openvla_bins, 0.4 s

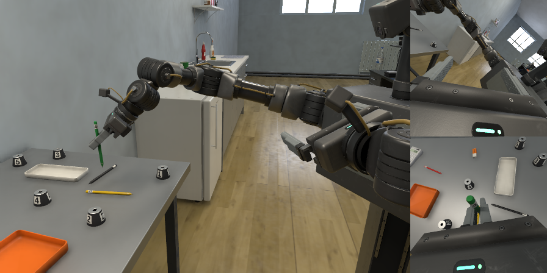R -330 22 899, -73 67 12, -18 -35 92, 8. L 198 -23 532, -16 -27 95, 89 -45 2, 110. Base. Camera 486, 0 -94 -35

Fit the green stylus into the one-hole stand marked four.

128 128 128 128 128 128 0 128 128 128 128 128 128 255 202 128 128
